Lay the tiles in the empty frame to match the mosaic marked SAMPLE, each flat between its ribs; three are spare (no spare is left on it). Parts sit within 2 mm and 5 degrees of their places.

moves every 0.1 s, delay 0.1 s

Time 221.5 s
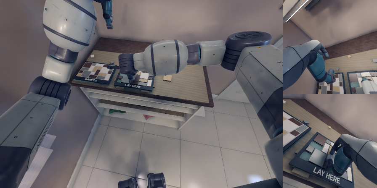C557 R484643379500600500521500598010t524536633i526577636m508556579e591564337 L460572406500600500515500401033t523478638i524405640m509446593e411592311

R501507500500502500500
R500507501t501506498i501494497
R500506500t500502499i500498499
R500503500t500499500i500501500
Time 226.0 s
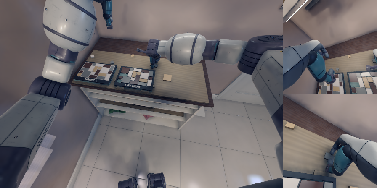C557 R524651418500600500541500591010t524535633i526578635m508554592e606564331 L460572406500600500515500401033t523478638i524405640m509446593e411592311

Rm500500496
R501496500m500500496
R501490500i501493497m500500496e502492501
R494481498500499500500m500500496e500488503
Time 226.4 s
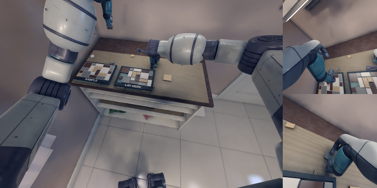C557 R524650418500600500541500591010t524536633i526577635m508554588e606564331 L460572406500600500515500401033t523478638i524405640m509446593e411592311

R482473492500498500500t500507497m500500496e496487505
R468476484499497500500e489491507
R457484479500496500500m500500496e482496509
R451494477500495500500e475501511
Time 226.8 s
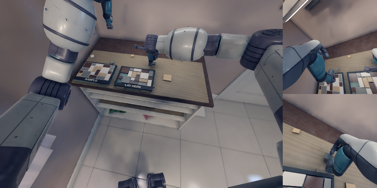C557 R518641415500600500539500592010t524536633i526577635m508554583e605559332 L460572406500600500515500401033t523478638i524405640m509446593e411592311

R449499476500494499500e472504511
R449500476499495500500m500501498e470505511
R450500475499495500500e469505510
R450500475499495500500e467504510
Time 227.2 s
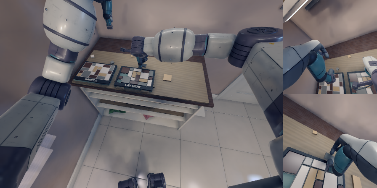C557 R498640406500600500533500595010t524536633i526577635m508554580e595560337 L460572406500600500515500401033t523478638i524405640m509446593e411592310

R449500475500494500500e466504509
R450502475500495500500e466506508
R453503477500495500500e465506507
R462505482500495500500e472506504
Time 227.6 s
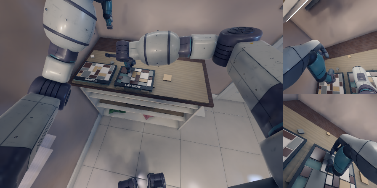C557 R478640396500600500526500597010t524536633i526577635m508555579e581562341 L460572406500600500515500401033t523478638i524405640m509446593e411592311

R475508489500496501500e482506502
R489508494
R497505497
hold
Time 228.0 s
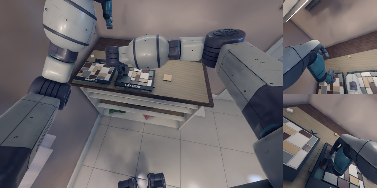C557 R467643390500600500521500598010t524536633i526577635m508555579e573564342 L460572406500600499515499401033t523478638i524405640m509446593e411592311

hold
R500500500
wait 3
R500502500
R500505500500501500500
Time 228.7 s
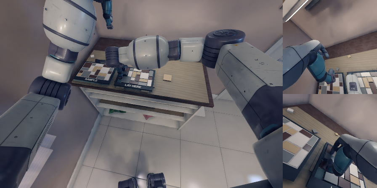C557 R467643390499600500521500598010t524536633i526577635m508555579e573565342 L460572406500600500515500401033t523478638i524405640m509446593e411592311

R500507500
R500508500t501505498i501495498
R500506500t500502499i500498499
R500504500t500499500i500501500
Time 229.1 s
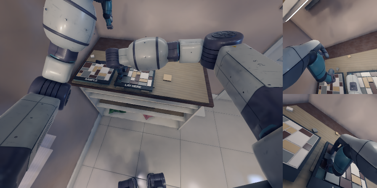C557 R467645390499600500522500598010t524536633i526577635m508555579e572566341 L460572406500600500515500401033t523478638i524405640m509446593e411592311

R500500500
R500498500t500498500i500501500
R500494500t500497500i499505500m500499504
R500491500i499505500m500499508
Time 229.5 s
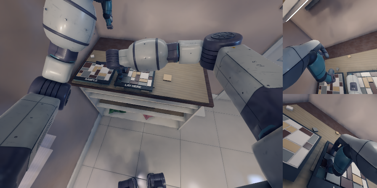C557 R467646390499600500522500598012t524535633i526578635m508555579e572567341 L460572406500600500515500401033t523478638i524405640m509446593e411592311

R500493500t500499500m500499511
Ri500502500
Rm500500506
hold
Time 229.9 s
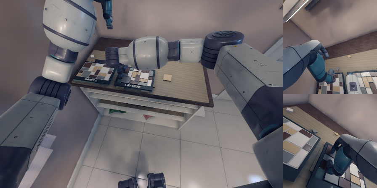C557 R466644390499600500522500598016t524532633i526583635m508554589e573566341 L460572406500600500515500401033t523478638i524405640m509446593e411592311

R500500500m500501503
R500497502
R501492505
R504489516500499500500e502490502
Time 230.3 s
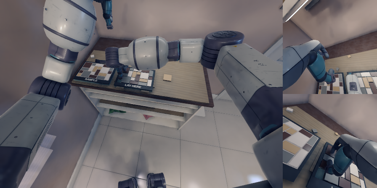C557 R467643390499600500522500598016t524533633i526583635m508555593e573566341 L460572406500600500515500401033t523478638i524405640m509446593e411592311

R508491533500497500500e503489502
R511495548500495500500e503490501
R513499555500494500500e502494501
R514500558500493500500e499495501
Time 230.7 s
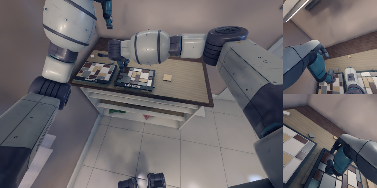C557 R469640402500600500518500598016t524533633i526583635m508555593e573562342 L460572406500600500515500401033t523478638i524405640m509446593e411592311

R514501558501493500500e497497501
R513499558501492501500e495497501
R513500557501492501500e490500502
R513502556501493501500e486502502
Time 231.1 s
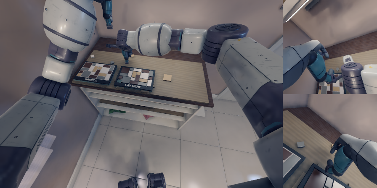C557 R475640424500600499508501600016t524533633i526583635m508555593e572560343 L460572406500600500515500401033t523478638i524405640m509446593e411592311

R512506554501493500500e481505501
R510512542501493500500e482508500
R505515525501494501500
R502513510502497501500
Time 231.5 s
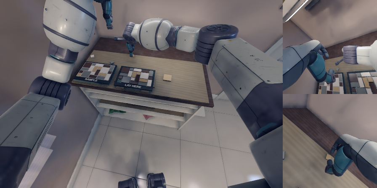C557 R479642445501600498498502600016t524533633i526583635m508555593e564562343 L460572406500600500515500401033t523478638i524405640m509446593e411592310

hold
hold
hold
hold
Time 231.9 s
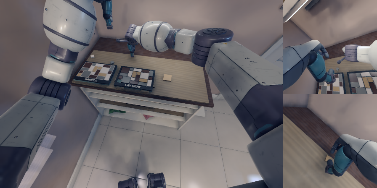C557 R480646448500600500496500600016t524533633i526583635m508555593e563564343 L460572406500600500515500401033t523478638i524405640m509446593e411592311

hold
hold
R500506500500499500500
R499512499500498500500
R499513499
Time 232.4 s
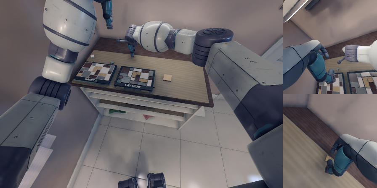C557 R480646448500600500495500600016t524533633i526583635m508555593e563564343 L460572406500600500515500401033t523478638i524405640m509446593e411592311

R500509500t500502500i500498500
R500505500t500505500i500495500
R500503500
Ri500495500
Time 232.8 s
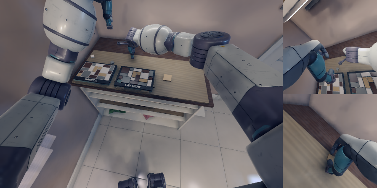C557 R480651447500600500494500600014t524534633i526582635m508555593e562567342 L460572406500600500515500401033t523478638i524405640m509446593e411592310

Ri500495500
Rt500497500i500499500
Rt501500499i501497499m500499498
Rt501504497i501496497m500499496
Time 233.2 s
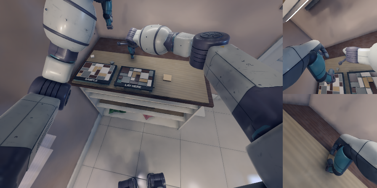C557 R480651448500600500494500600010t524536634i526578636m508555593e562567343 L460572406500600500515500401033t523478638i524405640m509446593e411592311

Rt501507497i501493497
Rm500500496
R500496500m500500496
R500490500m500500496
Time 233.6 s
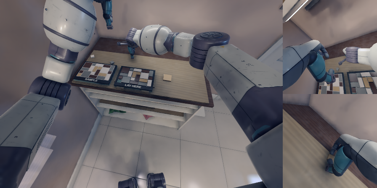C557 R480651447500600500494500600009t524536633i526577635m509554589e562567342 L460572406500600500515500401033t523478638i524405640m509446593e411592311

R498481493500496500500m500500496
R495474482500489500500m500500496e524483502
R492476468500483500500e533483500
R489484456499478500500m500500496e536488497
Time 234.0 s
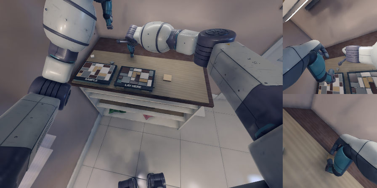C557 R479644444500600500488500599010t524536633i526577635m509554584e567563343 L460572406500600500515500401033t523478638i524405640m509446593e411592310

R486495447498475500500e535495494
R485499445499474500500e531497494
R485500445499474501500m500501498e528497494
R485500446498474501500e523497495
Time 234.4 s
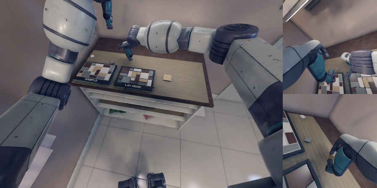C557 R474640426501600501457499590010t524536633i526577635m509554580e580560341 L460572406500600500515500401033t523478638i524405640m509446593e411592311

R485500445498474500500e518497496
R485501445498474500500e515496496
R485500445499474500500e512496497
R485500446499474501500e509497498
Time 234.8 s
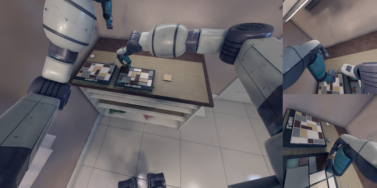C557 R468640404500600501428500570010t524536633i526577635m509555579e588558339 L460572406500600500515500401033t523478638i524405640m509446593e411592311

R485502446498473501500e505498499
R486504449498473500500
R489506459498477500500
R492509473499482500500
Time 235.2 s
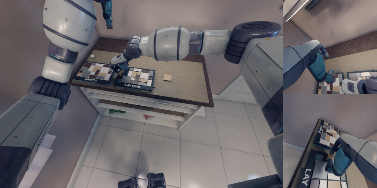C557 R462640383500600501408500540010t524536633i526577635m509555579e591557339 L460572406500600500515500401033t523478638i524405640m509446593e411592311

R496509486499488500500
hold
hold
hold
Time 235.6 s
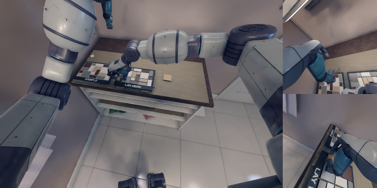C557 R460643375500600501403500523010t524536633i526577635m509555579e590559338 L460572406500600500515500401033t523478638i524405640m509446593e411592310

R500500500499500500500
hold
hold
R500502500500498500500
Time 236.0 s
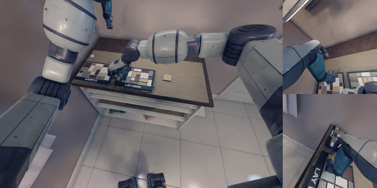C557 R460643375500600500403500522010t524536633i526577635m509555579e590559339 L460572406500600500515500401033t523478638i524405640m509446593e411592311

R500505499500497500500
R500508499
R500509499t500505498i501494497
R500506500t500502499i500498499
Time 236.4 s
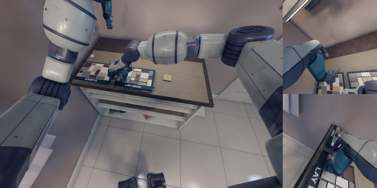C557 R460645375500600500402500520010t524536633i526577635m509555579e590560338 L460572406500600500515500401033t523478638i524405640m509446593e411592311

R500503500t500499500i500501500
hold
R500499499t500498500i500501500
R500495500t500497500i499505500m500499504e501494501
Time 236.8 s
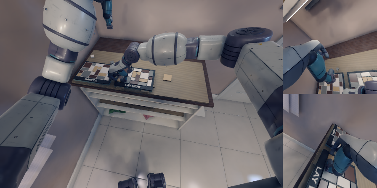C557 R460646375500600500402500520011t524535633i526578635m509555579e590561338 L460572406500600500515500401033t523478638i524405640m509446593e411592311

R500491500t500497500i499505500m500499508e501492501
R500492500t500499500m500498509
Ri500502500m500500508
Rm500501506
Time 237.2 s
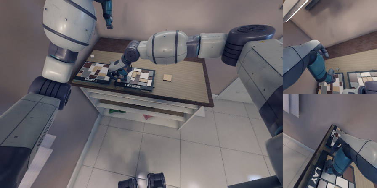C557 R460644375500600500402500520016t524532633i526583635m509554586e590559339 L460572406500600500515500401033t523478638i524405640m509446593e411592311

Rm500501505
hold
R500496501
R500490500
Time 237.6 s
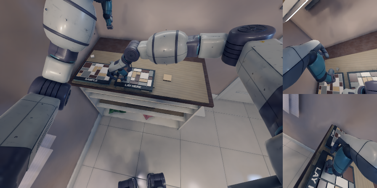C557 R460644375500600500402500520016t524533633i526583635m509554592e590559338 L460572406500600500515500401033t523478638i524405640m509446593e411592310

R501479502500504500500t500497500i500503500
R504467504500510500500t500493501i499507500e510479500
R511459510500516500500t499490503i498510502e515474499
R520459516500520500500t496489508i497511507e521474496
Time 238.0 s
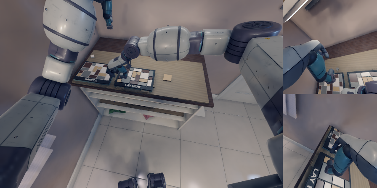C557 R460636376500600500403500526020t524530633i526586635m509554593e592555338 L460572406500600500515500401033t523478638i524405640m509446593e411592310

R528465522500523500500t496491511i497510511
R533469527500524500500t498494508i498506508
R535473529500524500500t499498504
R536474529500524499500e519487492
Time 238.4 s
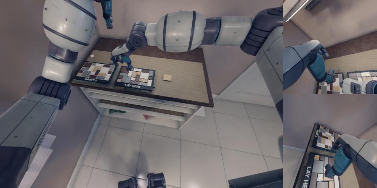C557 R470621384500600500415500553039t521518644i522599646m509554593e601547336 L460572406500600500515500401033t523478638i524405640m509446593e411592311

R535475529501524499500t499500501e516485493
R533476527501524499500t501499500e513486494
R527482522500521500500e511490495
R520486516500517500500
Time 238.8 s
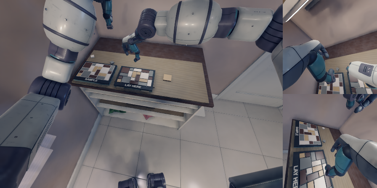C557 R485611395500600500438500578039t520517645i522600646m509554593e608542333 L460572406500600500515500401033t523478638i524405640m509446593e411592311

R511493510501511499500
R504497504
R500500501500501499500
hold
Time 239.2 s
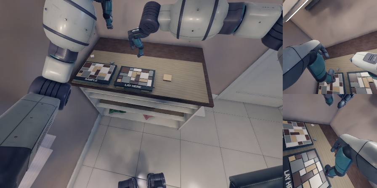C557 R490607400500600500452500588040t521517645i522600646m509554593e610540332 L460572406500600500515500401033t523478638i524405640m509446593e411592311

hold
hold
hold
hold
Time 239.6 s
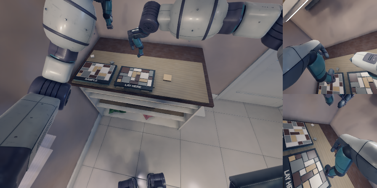C557 R490607400500600500452500588040t521517645i522600646m509554593e610540332 L460572406500600500515500401033t523478638i524405640m509446593e411592311

hold
hold
hold
hold
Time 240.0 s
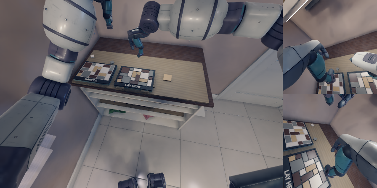C557 R490607400500600500452500588040t521517645i522600646m509554593e610540332 L460572406500600500515500401033t523478638i524405640m509446593e411592311

hold
hold
hold
hold
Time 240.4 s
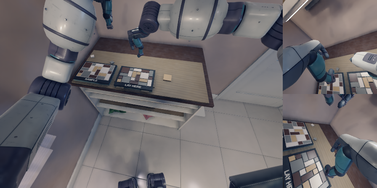C557 R490607400500600500452500588040t521517645i522600646m509554593e610540332 L460572406500600500515500401033t523478638i524405640m509446593e411592311

done
